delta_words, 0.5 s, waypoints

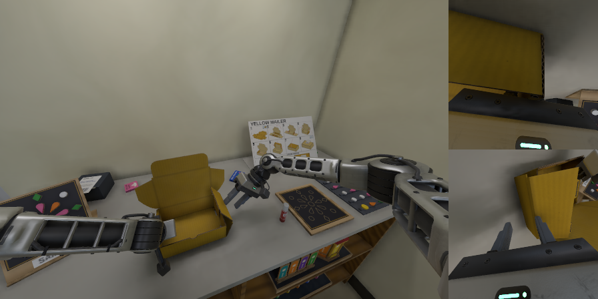R 30 445 410, -64 75 -15, -71 -65 -26, 48. L -219 488 320, -22 81 55, -94 -3 -34, 17. Base. Camera 1289, 0 46 89, 100 0 0

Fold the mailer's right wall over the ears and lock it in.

R left 17 near 5 tipaway 2 cw 2 tipleft 1 open 12 L left 2 down 12 away 2 tipaway 1 ccw 1 tipleft 1 B500500500
